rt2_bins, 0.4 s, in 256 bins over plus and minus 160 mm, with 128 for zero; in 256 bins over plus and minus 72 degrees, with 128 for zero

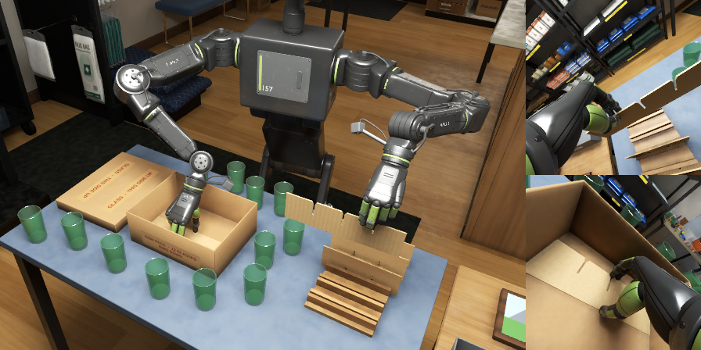R 492 -153 21, 2 -1 -100, 99 -17 2, 63, tips 15 7 125, 23 84 126, 6 86 126, -10 41 58, -22 41 53. L 541 335 286, 3 -5 -100, -99 12 -3, 0, tips 15 -39 124, 24 -53 126, 5 -52 125, -10 -43 56, -22 -42 51. Base. Camera 1361 344 981, -77 -24 -60, -32 95 3

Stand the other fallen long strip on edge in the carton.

0 128 128 134 128 128 128 101 128 128 128 128 128 128 128 128 128 128 128 128 128 128 128 128 128 128 128 128 128 255 128 128 128 128 128 128 128 128 128 128 128 128 128 128 128 128 128 128
